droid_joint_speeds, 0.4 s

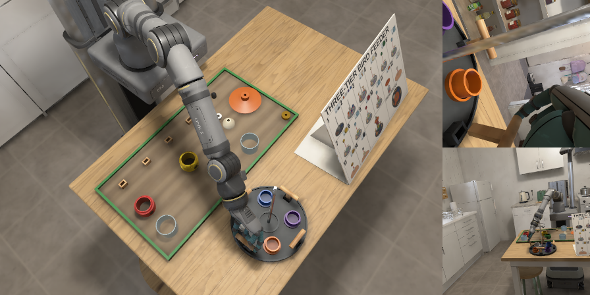R joints 11 66 -14 61 -22 4 4, 680 -241 93, 10 -45 -89, 99 -2 13, 38, tips 13 5 104, 13 73 105, 5 38 53. Torso joints 558. Base. Camera 811 -401 1001, -35 32 -88, 76 65 -7

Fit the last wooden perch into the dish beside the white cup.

[-0.04, 0.09, -0.08, -0.01, 0.04, -0.09, 0.05, 0.72, 0.000, 0.000, 0.000, 0.000, 0.000, 0.000, 0.000, 0.000, 0.000, 0.000, 0.000, 0.000, 0.000]
